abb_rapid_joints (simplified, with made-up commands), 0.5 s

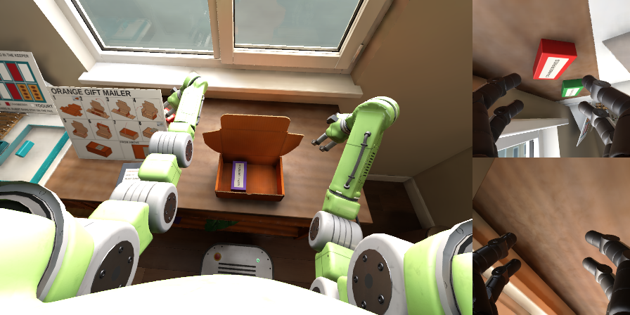R joints 16 -16 68 76 53 -126 -115, 556 -301 152, 47 1 -88, -74 56 -39, 80, tips 18 -48 146, 18 48 147, -18 48 146, -18 -48 147. L joints 0 41 23 27 -17 -92 4, 723 372 76, 23 68 -70, -90 42 11, 70, tips 18 43 147, 18 -43 147, -18 -43 147, -18 43 147. Torso joints 726. Base. Head 4 59. Camera 102 4 697, 51 4 -86, 8 -100 0
T_ROB_R: MoveAbsJ [16.4,-16.4,68.4,76.0,52.6,-125.7,-114.9], v10, fine, tool0;
T_ROB_R: g_MoveTo 79.7;
T_ROB_R: Set_thumb [18.4,-47.8,146.3];
T_ROB_R: Set_index [18.4,47.9,146.7];
T_ROB_R: Set_middle [-18.4,47.8,146.4];
T_ROB_R: Set_ring [-18.4,-47.6,146.6];
T_ROB_L: MoveAbsJ [0.5,41.3,22.6,27.1,-16.5,-92.0,4.4], v10, fine, tool0;
T_ROB_L: g_MoveTo 70.4;
T_ROB_L: Set_thumb [18.4,43.2,146.5];
T_ROB_L: Set_index [18.4,-43.2,146.5];
T_ROB_L: Set_middle [-18.4,-43.1,146.5];
T_ROB_L: Set_ring [-18.4,43.4,146.6];
Set_torso [726.2];
Set_base [0.0,0.0,0.0];
Set_head [4.5,58.9];

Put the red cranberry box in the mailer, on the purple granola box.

T_ROB_R: g_MoveTo 79.8;
T_ROB_R: Set_thumb [18.4,-48.0,146.2];
T_ROB_R: Set_index [18.4,48.3,146.7];
T_ROB_R: Set_middle [-18.4,48.3,146.4];
T_ROB_R: Set_ring [-18.4,-47.9,146.6];
T_ROB_L: MoveAbsJ [3.9,51.1,9.9,20.7,-22.5,-79.2,3.3], v150, fine, tool0;
T_ROB_L: g_MoveTo 69.3;
T_ROB_L: Set_thumb [18.4,43.4,146.5];
T_ROB_L: Set_index [18.4,-43.5,146.5];
T_ROB_L: Set_middle [-18.4,-42.5,146.5];
T_ROB_L: Set_ring [-18.4,42.8,146.6];
Set_base [-0.1,0.0,0.0];
Set_head [4.4,58.8];
